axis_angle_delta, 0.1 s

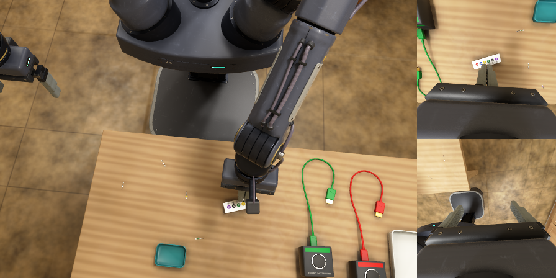R 399 -320 1034, 0 0 -100, 0 -100 0, 110. L 542 151 872, 23 -1 -97, -6 -100 0, 2. Camera 709 87 1672, -35 -4 -94, -10 99 0

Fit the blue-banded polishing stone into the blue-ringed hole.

right position: 0.0 0.0 0.0; rotation: -0.16 -0.99 0.06 0.1
left position: -0.4 0.6 -0.5; rotation: 0.05 -0.45 0.89 16.3; gripper: 0.0
